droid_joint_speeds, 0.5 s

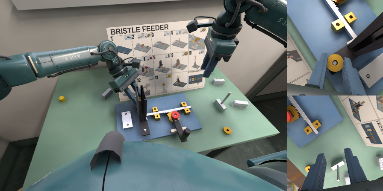R joints 82 65 -65 114 -86 108 -21, 400 -301 981, 0 0 -100, 94 -34 0, 32. L joints 85 13 -98 76 -57 72 -81, 424 -59 859, -40 -41 -82, -71 71 0, 25. Torso joints 334. Base. Head -12 50. Camera 105 -16 1257, 63 -13 -77, -21 -98 0

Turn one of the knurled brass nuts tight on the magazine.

[0.00, 0.00, 0.00, 0.00, 0.00, 0.00, 0.00, 0.71, 0.02, 0.05, -0.03, 0.09, -0.01, -0.11, 0.16, 0.68, -0.001, 0.000, 0.000, 0.000, 0.00, 0.00]
